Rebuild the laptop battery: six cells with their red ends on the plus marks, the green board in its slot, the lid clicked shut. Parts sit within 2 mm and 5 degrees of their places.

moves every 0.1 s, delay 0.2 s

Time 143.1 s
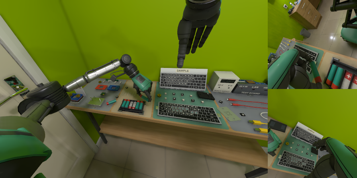C537 R536530324500600499547501588096t515488623i521606624m504606625r487607622l472604602e586504248 L508593351514598514430500571040t515491624i515416625m506455563r490458556l478458551e421552315

L494499500499482501500
L495499500499482500500e485493493
L495499501499481500500
L494499501498481501500
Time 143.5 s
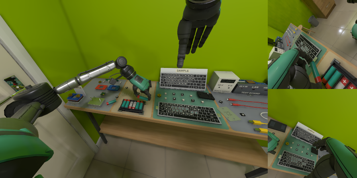C537 R536530324500600499547501588096t515488623i521606624m504606625r487607622l472604602e586504248 L505593351508598515413500549040t515491624i515416625m506455563r490458556l478458551e414551312

L494500500498481501500
L495500501499481500500
L495500501499481500500
L495499500498482500500
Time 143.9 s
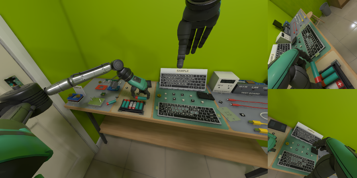C537 R536530324500600499547501588096t515488623i521606624m504606625r487607622l472604602e586504248 L503593352503599514402500522040t515491624i515416625m506455563r490458556l478458551e408549309

L495499500498482500500
L494500501498481500500
L495500501498481500500
L495501501499481499500
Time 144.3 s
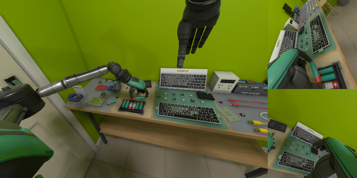C537 R536530324500600499547501588096t515488623i521606624m504606625r487607622l472604602e586504248 L500594352499599512400500494040t515491624i515416625m506455563r490458556l478458551e404547306

L495501500499481499500
L494500500498481500500
L494500501498481500500
L494501501499481499500
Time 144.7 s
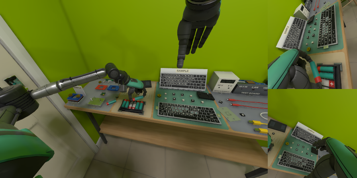C537 R536530324500600499547501588096t515488623i521606624m504606625r487607622l472604602e586504248 L498594353497600509406500467040t515491624i515416625m506455563r490458556l478458551e401546304

L495502501499481499500
L495502501499481499500
L495502501499481499500
L495502500499481499500
